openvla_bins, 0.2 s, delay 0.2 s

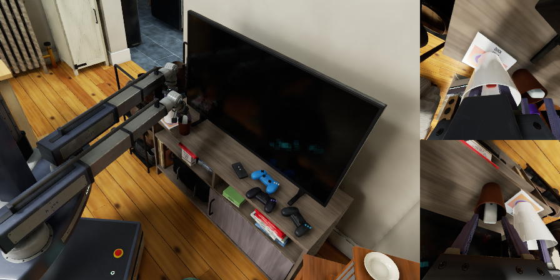R -141 -127 1608, 12 31 94, -94 -28 21, 54. L -240 -177 1686, -11 90 43, 98 17 -10, 32. Camera 1710, 6 -72 -69

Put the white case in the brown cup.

129 118 119 128 128 128 172 129 118 119 128 128 128 102
